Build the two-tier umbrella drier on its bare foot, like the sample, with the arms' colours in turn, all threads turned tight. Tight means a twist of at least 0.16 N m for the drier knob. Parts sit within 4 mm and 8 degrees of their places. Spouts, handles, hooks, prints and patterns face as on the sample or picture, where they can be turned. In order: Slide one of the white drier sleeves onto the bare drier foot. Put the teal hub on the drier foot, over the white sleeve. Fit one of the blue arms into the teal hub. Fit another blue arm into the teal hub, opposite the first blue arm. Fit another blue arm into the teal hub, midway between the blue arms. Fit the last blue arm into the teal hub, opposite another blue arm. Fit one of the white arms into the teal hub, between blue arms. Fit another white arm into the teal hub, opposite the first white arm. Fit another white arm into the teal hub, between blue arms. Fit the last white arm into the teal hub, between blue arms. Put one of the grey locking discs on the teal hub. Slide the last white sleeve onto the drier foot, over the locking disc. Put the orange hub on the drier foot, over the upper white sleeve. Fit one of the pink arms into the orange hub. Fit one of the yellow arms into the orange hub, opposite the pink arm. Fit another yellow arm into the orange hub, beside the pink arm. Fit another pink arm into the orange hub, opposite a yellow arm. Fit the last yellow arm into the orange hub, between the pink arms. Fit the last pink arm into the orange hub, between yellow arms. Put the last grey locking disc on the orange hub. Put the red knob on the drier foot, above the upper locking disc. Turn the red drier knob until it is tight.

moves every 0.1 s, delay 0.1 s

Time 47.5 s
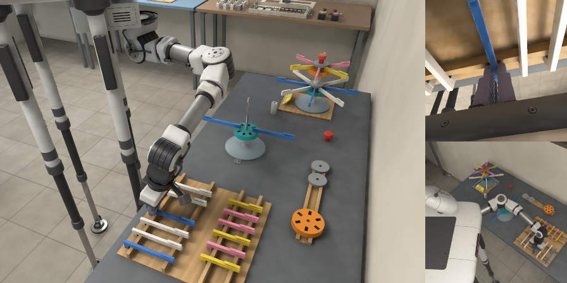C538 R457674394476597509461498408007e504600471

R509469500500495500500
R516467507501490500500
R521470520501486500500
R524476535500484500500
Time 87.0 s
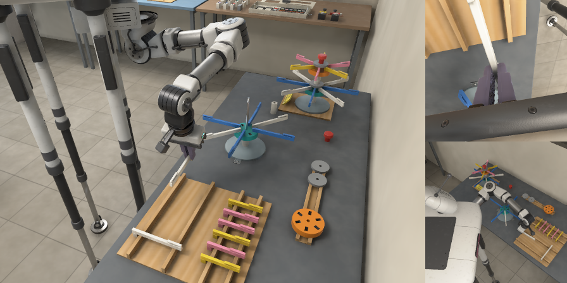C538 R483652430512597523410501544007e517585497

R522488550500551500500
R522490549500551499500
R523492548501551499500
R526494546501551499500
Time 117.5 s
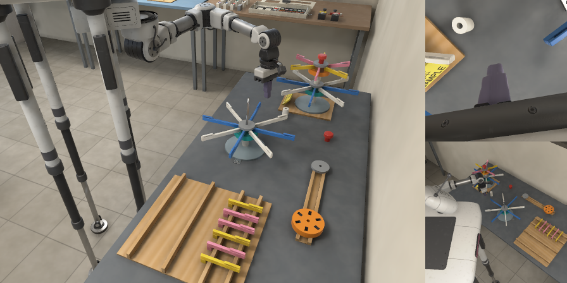C538 R555659529505600496419501441000e494599599

R531491483510526505539
R536506492509524504500
R536521503509523502500
R530529510509522501500
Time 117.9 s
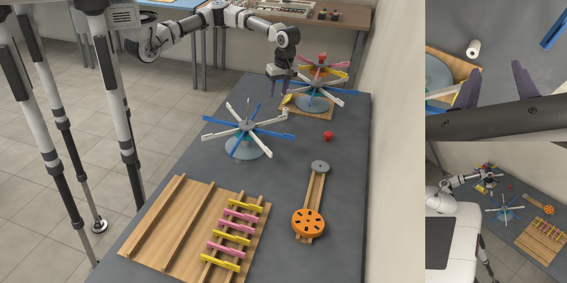C538 R565654521498600510403500475048e507595584

R520527510507517500500
R511519505504512500500
R505509501502506499500
hold
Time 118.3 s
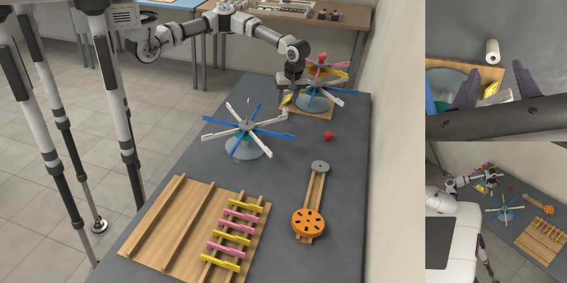C538 R574663524500598520400501499048e512598578

hold
hold
R500505500
R500510500
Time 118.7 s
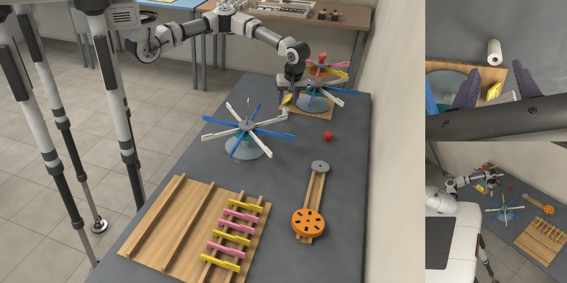C538 R575664524502598520400501501048e512598578

R500516500
R500518500
R500518500
R500514500
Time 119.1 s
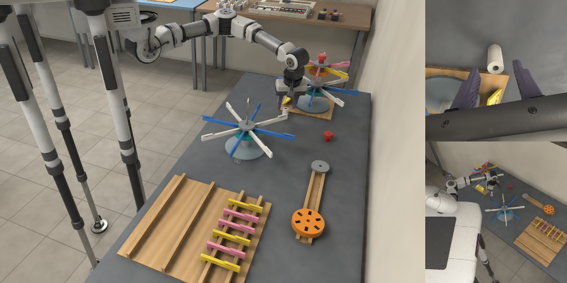C538 R575671524501598520400501501048e513601577

hold
R500502501
hold
R500500500500500500460
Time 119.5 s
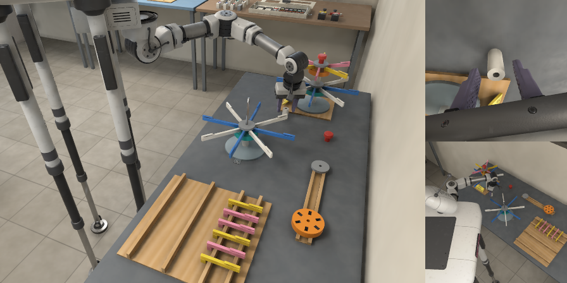C538 R575673524502598520400501501048e513603577

R500500500500500500460
R500500500500500500460
hold
R500500500500500500466
hold
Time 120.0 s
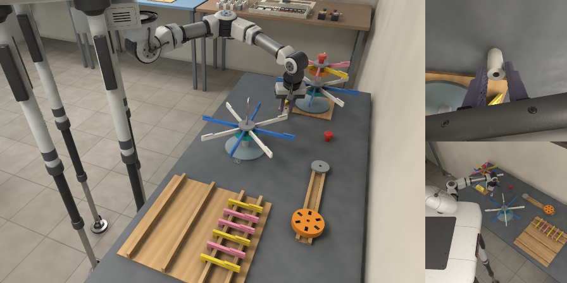C538 R575673524502598520400501501024e513603577

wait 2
R500493500
R499484498500498500500
R492473491500490500500
R483466483500483500500
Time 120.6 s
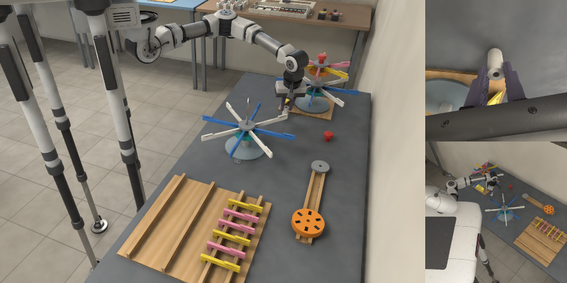C538 R575670524501598520400501500023e513601577

R476462476500480500500
R472461472500481500500
R469462470500482501500
R469462469500481501500e501475489
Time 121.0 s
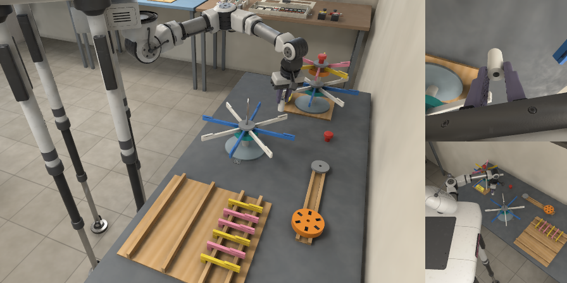C538 R566656515497598520403502476023e513594575

R469462469500479501500e499467487
R469461470500478500500e498468487
R469461470500478500500e498472487
R470461470500478501500
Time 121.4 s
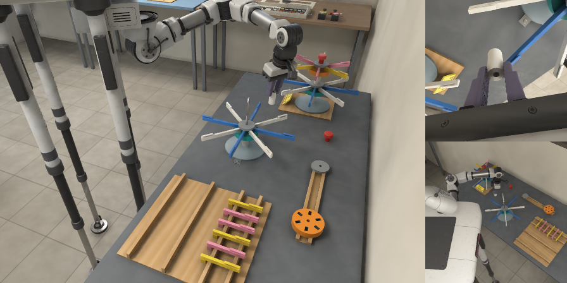C538 R553641503491598518414501450023e513582571

R471461469500479501500e500482485
R472462467500481500500e501485484
R472467466500482500500
R473472467500483500500
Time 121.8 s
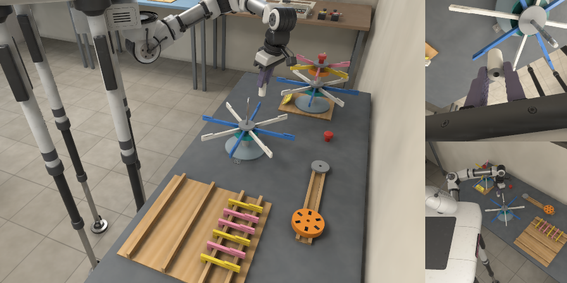C538 R541625490486598514431501427023e513574565

R478483475500486501500
R485491483500489501500
R493498492
hold
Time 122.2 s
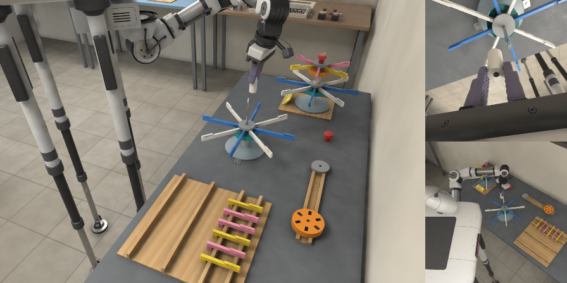C538 R532617480483598511447500415023e512568559

R500500500499500500500
hold
hold
R498502496
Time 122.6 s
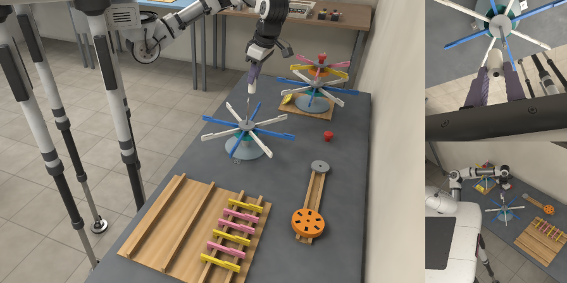C538 R531617479483598510449499414023e512568559

R495503492
R493503489
R494503490
R496503494
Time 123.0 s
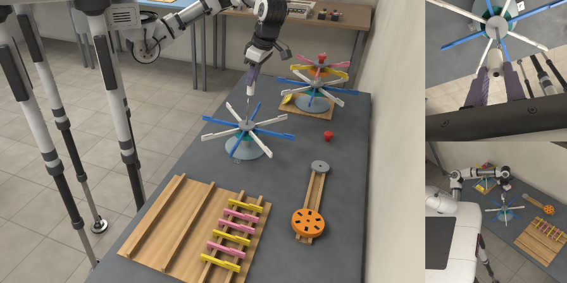C538 R530618477483598510449499414023e513568557

R498504498
R500505500
R500506500
R500507500
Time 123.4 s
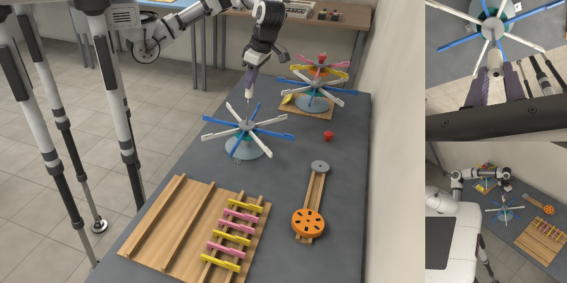C538 R529619475483598510449499414023e513569556

R500507500
R501505500
hold
R500500500
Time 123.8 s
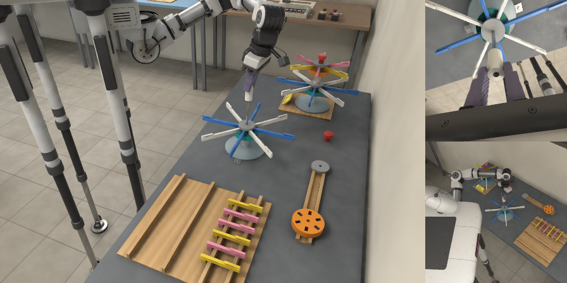C538 R529622475483598510449499414023e514570556

hold
hold
R500508500
R500518500
R500533500
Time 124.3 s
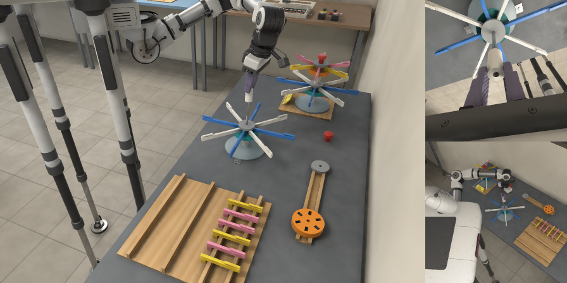C538 R529624475483598510449500414023e514570556

R500542500
R500545500
R500541500
R500530500
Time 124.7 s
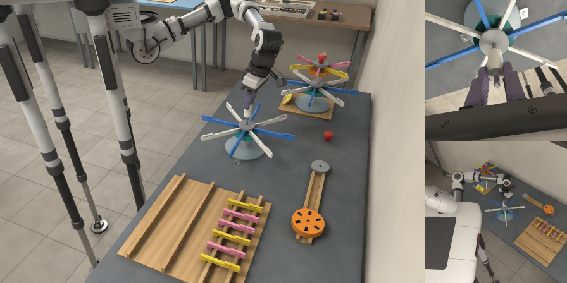C538 R529640475482598510449500414023e517577557

R500518500
R500508500
hold
hold
